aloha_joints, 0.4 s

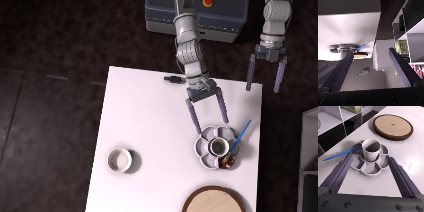R joints -14 100 120 27 -34 148, 828 85 86, 74 45 -50, 52 -86 0, 80. L joints 6 6 30 0 -34 0, 679 236 72, 82 9 -57, -10 99 0, 80. Torso joints 205. Camera 979 -62 972, -20 -3 -98, -15 99 0
[0.104, 0.006, 0.030, 0.000, -0.601, -0.003, 1.00, -0.241, 0.100, 0.120, 0.473, -0.601, 2.588, 1.00, 0.205]

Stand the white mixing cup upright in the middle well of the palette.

[0.104, 0.006, 0.030, -0.001, -0.601, -0.003, 1.00, -0.233, 0.092, 0.112, 0.523, -0.572, 2.543, 1.00, 0.205]
